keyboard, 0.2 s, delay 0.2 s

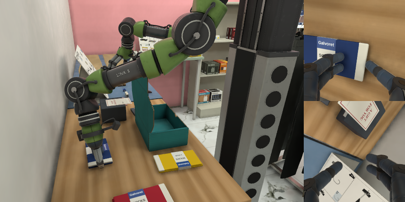R -187 285 1032, -46 84 -28, -41 -48 -78, 44, tips 0 -31 146, 12 30 147, -12 30 147. L -173 440 564, 1 97 26, 36 24 -90, 40, tips 0 29 145, 12 -27 147, -12 -27 147. Base. Camera 464, 0 39 92, 100 0 0

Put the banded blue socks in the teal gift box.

L> a5 r14 w10 i2 j1
